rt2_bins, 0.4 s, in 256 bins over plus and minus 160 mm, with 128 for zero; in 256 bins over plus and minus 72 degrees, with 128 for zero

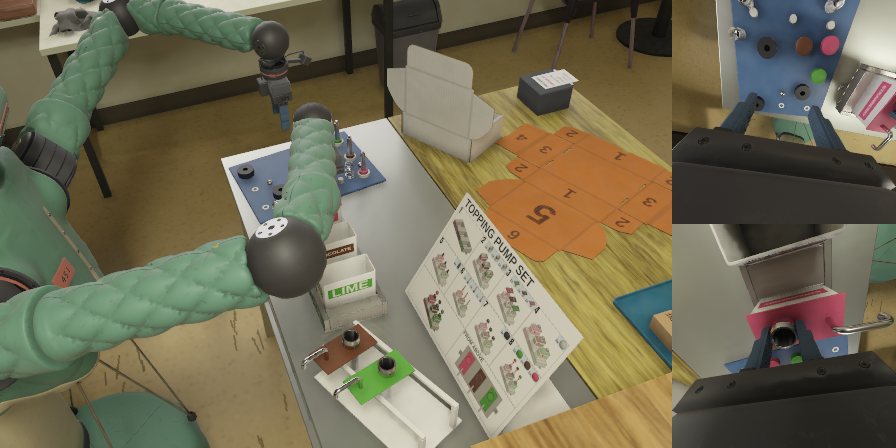R 683 176 126, 0 1 -100, -99 -17 0, 33. L 623 422 203, 0 0 -100, 17 -98 0, 72. Camera 597 -959 1082, 8 73 -68, 99 -16 -6

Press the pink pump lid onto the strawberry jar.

0 129 128 148 128 128 128 192 129 128 127 128 128 128 88
